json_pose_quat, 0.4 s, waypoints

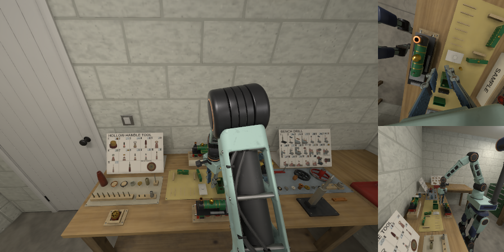R 477 -6 148, 0 -1 -100, 85 52 -1, 25. Base. Camera 11 132 760, 88 -3 -48, -3 -100 0
{"arm": {"position": [0.477, -0.006, 0.148], "rotation": [0.003, 0.487, 0.873, -0.005], "gripper": 0.025}, "base": [0.000, 0.000, 0.000]}

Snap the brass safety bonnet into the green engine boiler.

{"arm": {"position": [0.584, -0.018, 0.057], "rotation": [0.006, 0.317, 0.948, 0.000]}}
